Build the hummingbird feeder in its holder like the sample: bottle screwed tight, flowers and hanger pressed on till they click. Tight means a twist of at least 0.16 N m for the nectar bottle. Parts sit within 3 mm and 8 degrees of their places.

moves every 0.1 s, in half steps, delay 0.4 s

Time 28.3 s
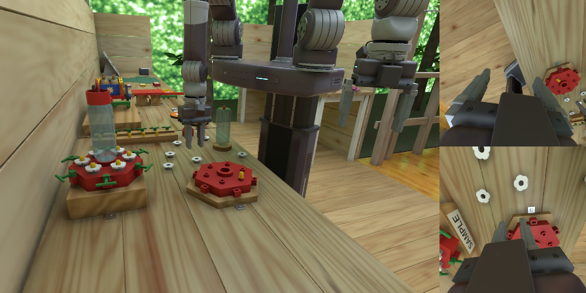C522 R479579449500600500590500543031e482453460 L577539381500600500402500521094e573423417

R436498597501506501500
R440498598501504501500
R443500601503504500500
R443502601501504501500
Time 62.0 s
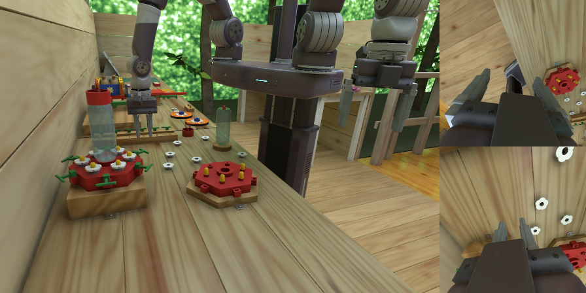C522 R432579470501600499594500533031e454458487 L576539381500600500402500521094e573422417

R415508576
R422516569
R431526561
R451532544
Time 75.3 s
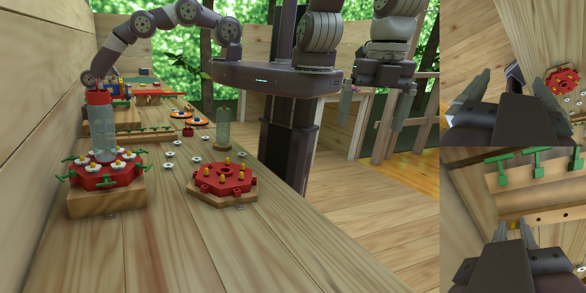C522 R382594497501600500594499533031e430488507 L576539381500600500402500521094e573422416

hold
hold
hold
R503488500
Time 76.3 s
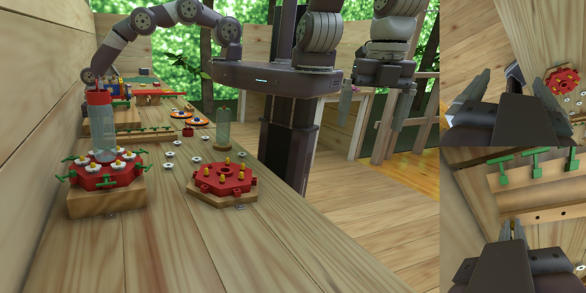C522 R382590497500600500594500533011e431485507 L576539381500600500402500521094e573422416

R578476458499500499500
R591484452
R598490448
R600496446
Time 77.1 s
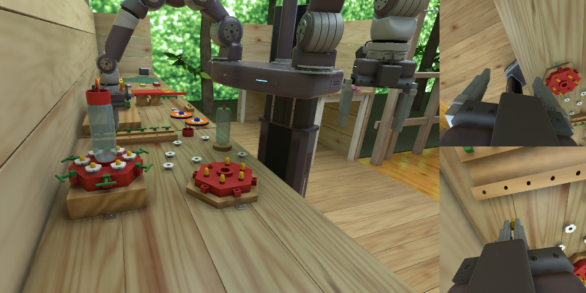C522 R404579484499600500594501533011e441465500 L576539381500600500402500521094e573422416

R600500446
R600500446
R601500445
R601500445
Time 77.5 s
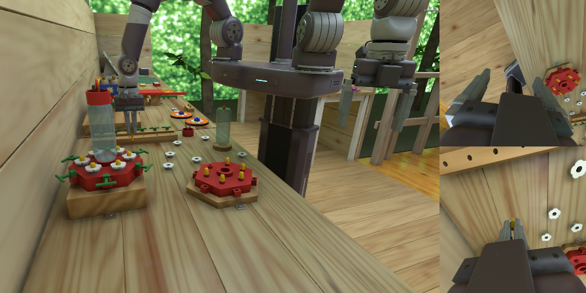C522 R425579473500600500595500533011e450460491 L576539381500600500402500521094e573422416

R598498445
R598500445
R597500446
R600500446
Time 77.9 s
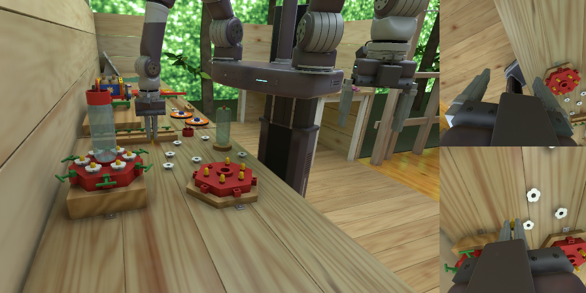C522 R445579461499600500595500533011e461457481 L577539381500600500402500521094e573422416

R601498445
R598498445
R597498446
R586500453
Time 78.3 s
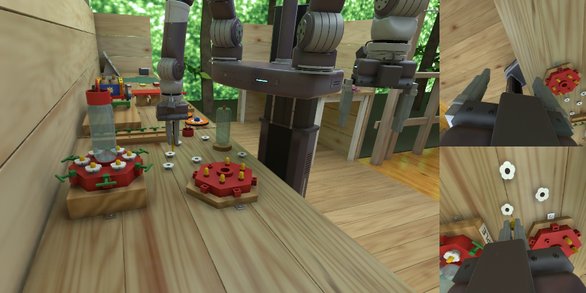C522 R465579450499600500595500533011e475456472 L577539381500600500402500521094e573422416

R573500459
R548504473
R528508486
R512506495
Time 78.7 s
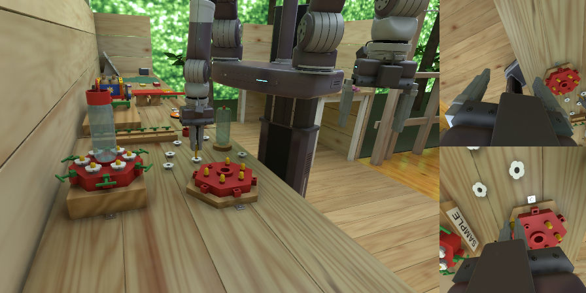C522 R486579439499600500594500533011e489456465 L577539381500600500402500521094e573422416

hold
hold
hold
hold
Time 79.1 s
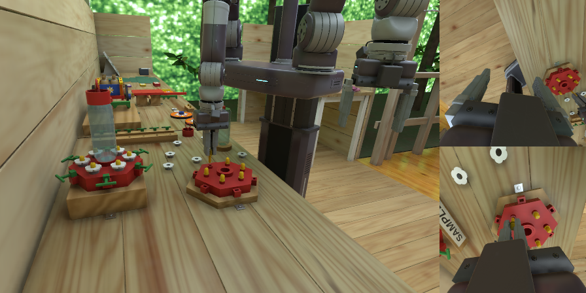C522 R495580434500600500595500533011e497458461 L577539381500600500402500521094e573422417

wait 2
R499502501
R499504499
R499504499
R500504500
R500510503
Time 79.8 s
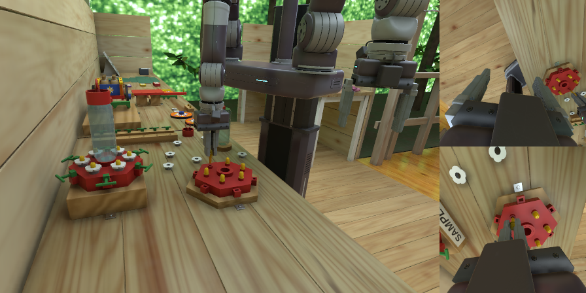C522 R495580434500600500595500533011e497458461 L577539381500600500402500521094e573422417

R501514504
R500510503
hold
hold
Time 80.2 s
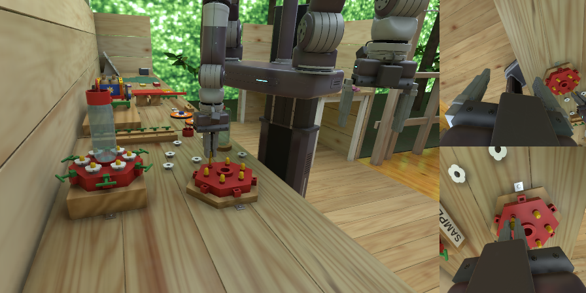C522 R494581433500600500595500533011e497460460 L577539381500600500402500521094e573422417

R500498503
R500500503
R500510503
R500522503
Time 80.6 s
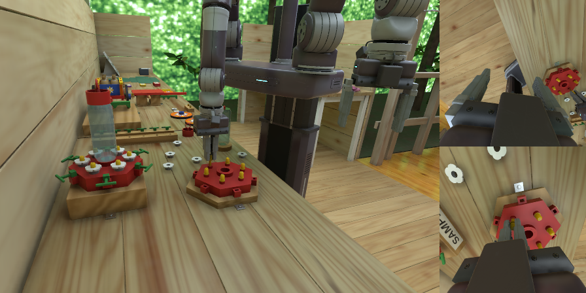C522 R494583433500600500595500533011e497461460 L577539381500600500402500521094e573422417

R500526503
R500520503
R500510503
hold
hold
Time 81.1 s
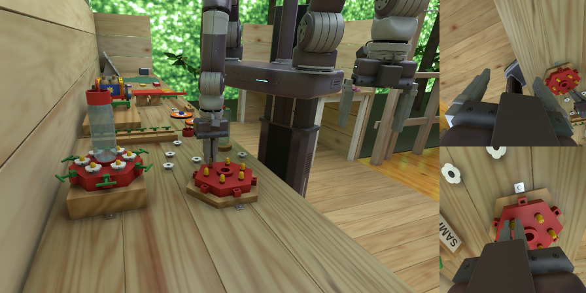C522 R494586433500600500595500533011e497463459 L577539381500600500402500521094e573422417

hold
R500504503500500500512
hold
hold
hold
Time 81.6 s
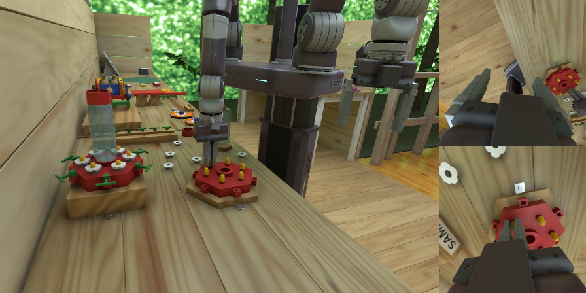C522 R494588433500600500595500533011e497466458 L577539381500600500402500521094e573422416

R500494503
R500488503
R501480501
R501476501
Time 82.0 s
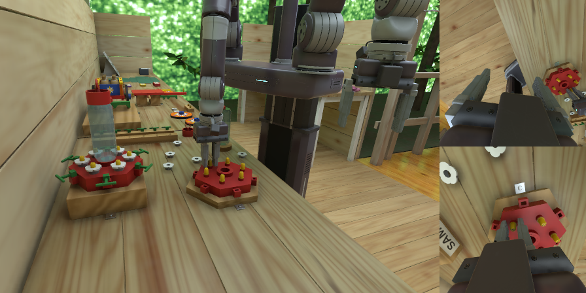C522 R494589433500600500595500533023e497466458 L577539381500600500402500521094e573422417

R494472508
R482470519
R463472533500500500508
R442480552
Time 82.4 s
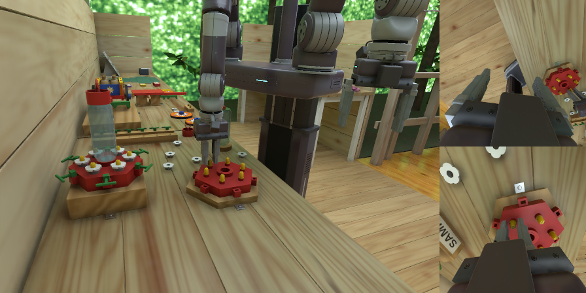C522 R494586433500600500595500533023e497464458 L577539381500600500402500521094e573422417

R424486565
R416492572e438486544 Le501500499
R413496577497500500500
R413498580
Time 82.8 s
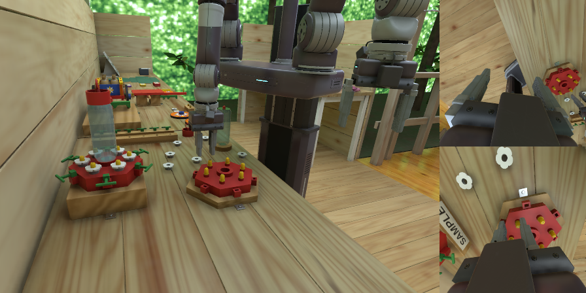C522 R489580438500600500594500533031e494459462 L577539381500600500402500521094e573422417

R417498581
R420500587
R425500590500500500500
R430500596
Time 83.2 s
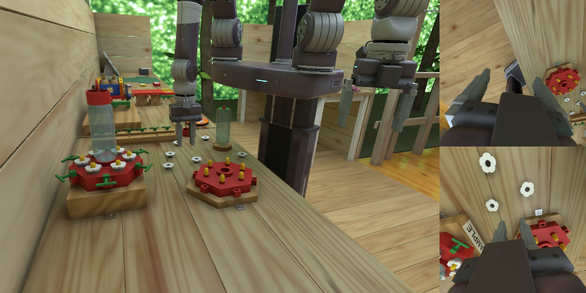C522 R472579452501600498594500533031e481455471 L577539381500600500402500521094e573422416

R440500601499500501500
R447500606499500501500
R457500611
R466502613500500500500
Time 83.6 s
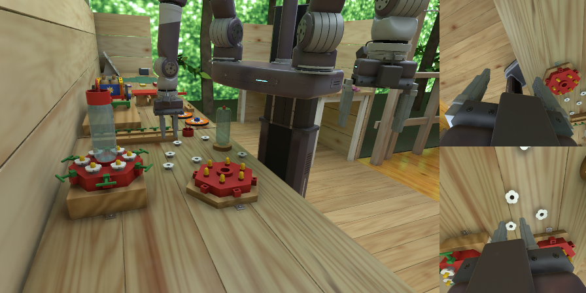C522 R455579469502600497594499533031e469455483 L577539381500600500402500521094e573422416

R475502613
R483500617
R490500618501500501500e504504582 Le501500499
R496502619500500500500
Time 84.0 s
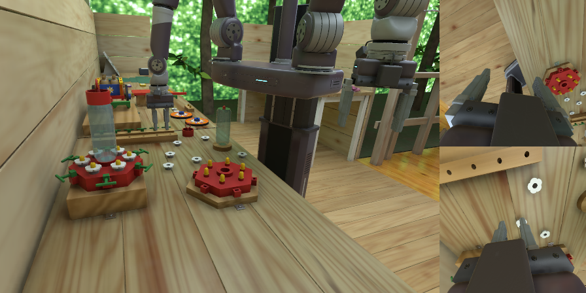C522 R445579491502600495594500533031e462455500 L577539381500600500402500521094e573422416

R499508619
R499514616
R498526603
R499540586500500500500
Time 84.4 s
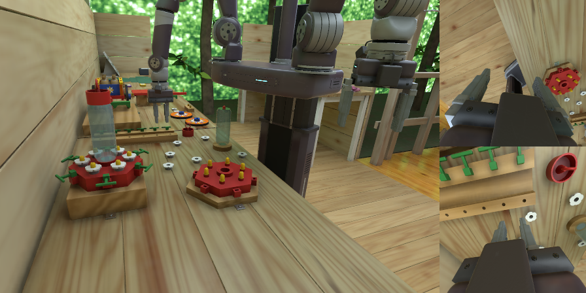C522 R441579514502600494594500533031e461455517 L576539381500600500402500521094e573422416

R499546559
R501542531
R499530511
R500514503
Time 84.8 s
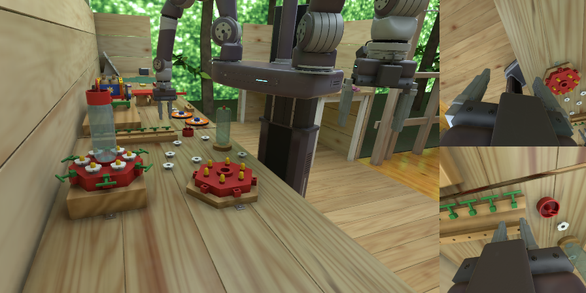C522 R440583537502600493594500533031e461459533 L577539381500600500402500521094e573422416

hold
hold
hold
hold
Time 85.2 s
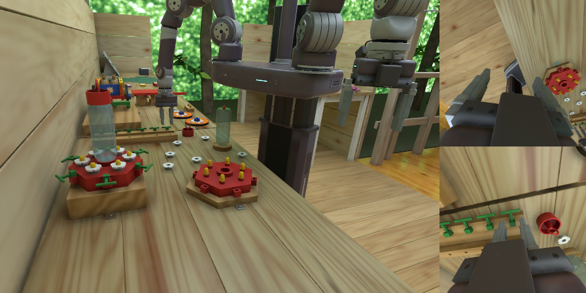C522 R440591543502600493594500533031e459467540 L576539381500600500402500521094e573422416

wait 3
R500508500499502499500
R499518501497502500500
R499522501
R499520501
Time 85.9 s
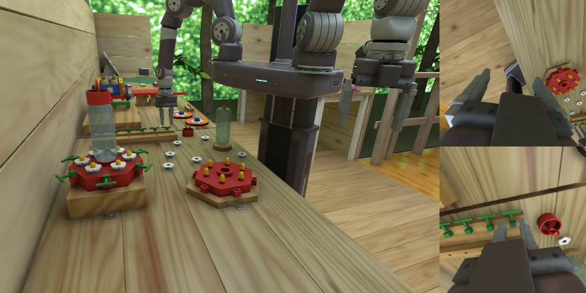C522 R440591543502600494594500533031e458467540 L577539381500600500402500521094e573422416

R499512501500500500500
hold
hold
R503498500500500500470
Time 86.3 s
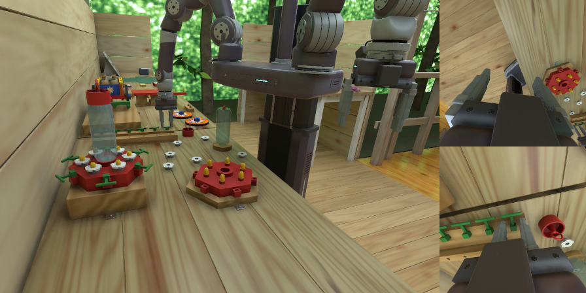C522 R440594543502600492595500532031e458470540 L576539381500600500402500521094e573422416

hold
hold
hold
hold
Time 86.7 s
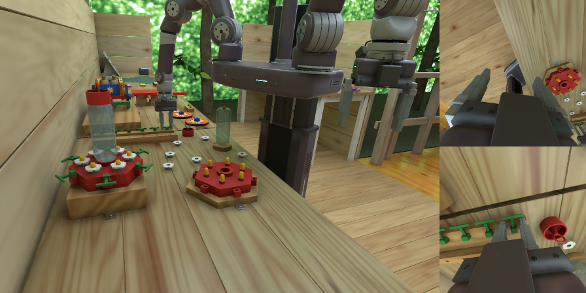C522 R440596543503600492595500532031e457472541 L577539381500600500402500521094e573422416

hold
R500490500
R500482500
R500470500
R500460500500498500500
R500434494500488500500
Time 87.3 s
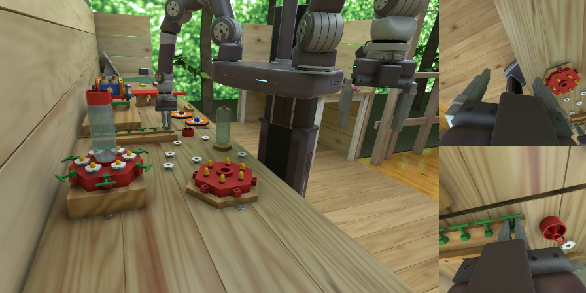C522 R440595543503600492595500532013e457472541 L576539381500600500402500521094e573422416

R501410486500478500500
R498400464501468499500
R498406440500462497500
R496428418499458499500
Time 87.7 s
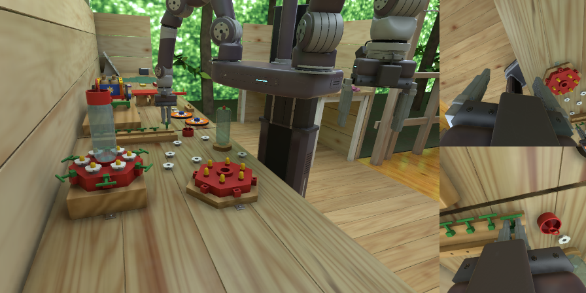C522 R440588543502600492594500533013e459467540 L576539381500600500402500521094e573422416

R493450402499454499500
R491472390499450499500
R490486386497448500500
R491496382499446501500
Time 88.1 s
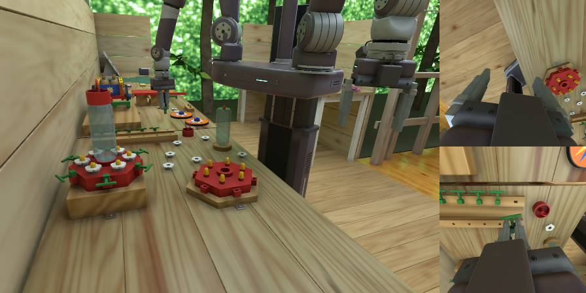C522 R439569534504600495584500554013e465450532 L577539381500600500402500521094e573422416

R493498383499446501500
R494500382499442501500
R496500381497440500500
R503500383497438500500
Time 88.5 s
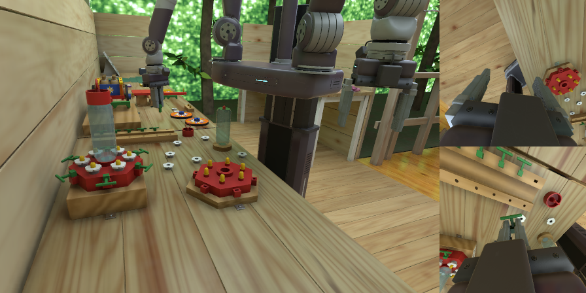C522 R437564511505600497560499580013e467445519 L577539381500600500402500521094e573422416

R510500384496440501500
R520500384496438501500
R527500385499438501500
R538500389499436501500
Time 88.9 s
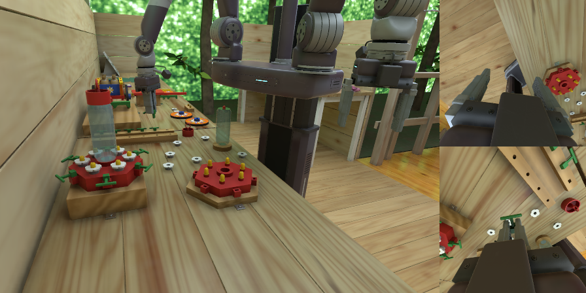C522 R437564487506600500523499597013e466447505 L577539381500600500402500521094e573422416

R548500391496434501500
R559500397497436500500
R565498405497436500500
R575498410497436500500
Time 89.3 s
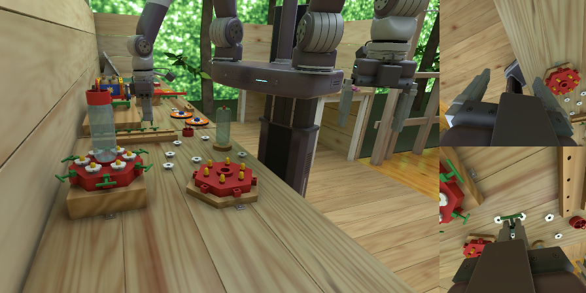C522 R441564463504600502479499598013e468450492 L577539381500600500402500521094e573422416

R581500417497438500500
R590500423497438500500
R595500429496440498500
R599500434496442498500
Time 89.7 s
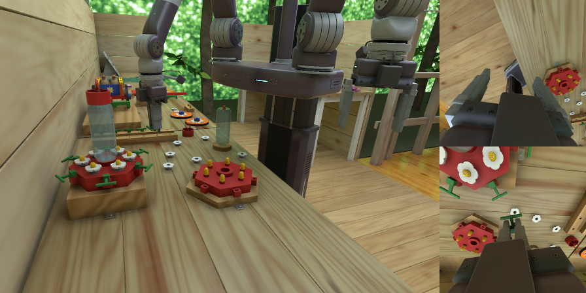C522 R453563443502600503438499578013e475453480 L577539381500600500402500521094e573422416

R600500441497444500500
R603500441499444499500
R603502441499446499500
R603508441497448497500
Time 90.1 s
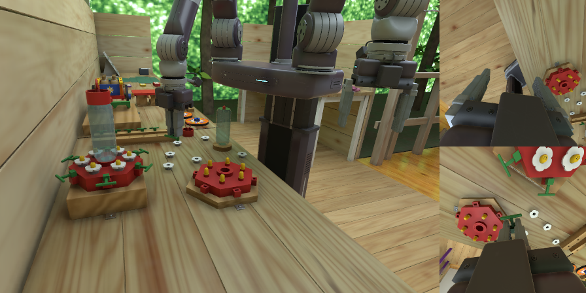C522 R472564427500600502411499545013e485455471 L577539381500600500402500521094e573422416

R601516442496450498500
R594534449496456498500
R583554455499460499500
R561572467499464499500
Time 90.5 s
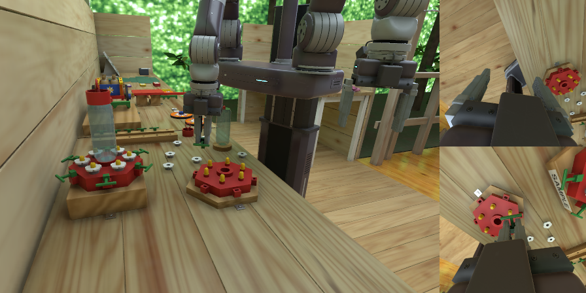C522 R492564414499600502400499508013e496458464 L577539381500600500402500521094e573422416

R538578480497470497500
R519568491496480498500
R509548498497490500500
R503524503
